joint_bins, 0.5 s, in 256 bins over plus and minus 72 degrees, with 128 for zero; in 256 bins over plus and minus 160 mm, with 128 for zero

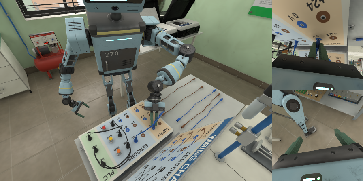R joints -6 31 -12 45 121 -53 34, 74 -374 481, 27 63 -73, 90 -44 -5, 110. L joints 104 28 -105 94 38 -49 71, 626 73 905, 67 -24 -71, 34 94 1, 12. Torso joints 454. Base. Camera 952 -153 1512, -69 24 -69, 31 95 3

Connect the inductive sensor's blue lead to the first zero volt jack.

128 128 128 129 128 128 128 255 126 127 128 126 127 129 128 1 128 128 128 128
